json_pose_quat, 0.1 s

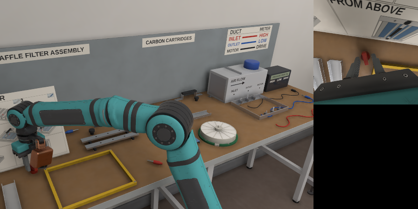R 790 275 32, 0 0 -100, 4 -100 0, 34. Base. Camera -129 664 743, 56 -70 -44, -77 -64 4
{"arm": {"position": [0.790, 0.275, 0.032], "rotation": [0.000, 1.000, 0.022, -0.002], "gripper": 0.034}, "base": [0.000, 0.000, 0.000]}

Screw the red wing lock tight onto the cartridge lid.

{"arm": {"position": [0.790, 0.274, 0.029]}}
